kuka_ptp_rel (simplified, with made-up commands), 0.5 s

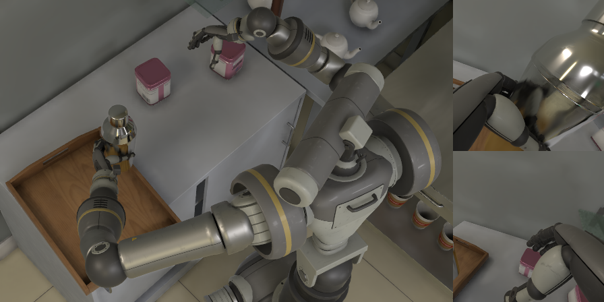R joints 74 15 -43 98 52 -82 55, 628 65 384, -12 49 -86, 97 24 0, 71, tips 13 -2 104, 18 81 106, 4 82 105, -11 81 102, -24 82 89. L joints 49 77 -75 96 -111 -20 -98, 585 335 181, 43 -85 -31, -89 -46 1, 78, tips 8 7 104, 16 -87 105, 3 -81 106, -11 -80 102, -23 -80 90. Torso joints 235. Camera -336 620 1715, 43 -30 -85, -47 -88 8

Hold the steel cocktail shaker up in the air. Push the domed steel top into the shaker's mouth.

R: PTP_REL {A1 -0.09, A2 0.08, A3 0.01, A4 0.18, A5 -0.01, A6 -0.04, A7 0.05}
R: GRIP(71.3)
L: PTP_REL {A1 -6.77, A2 -0.34, A3 -2.08, A4 -8.27, A5 0.60, A6 -11.51, A7 2.68}
L: GRIP(63.0)
L: SET_thumb({thumb_x -1.3, thumb_y 0.0, thumb_z -0.9})
L: SET_ring({ring_x 1.1, ring_y -0.3, ring_z -0.9})
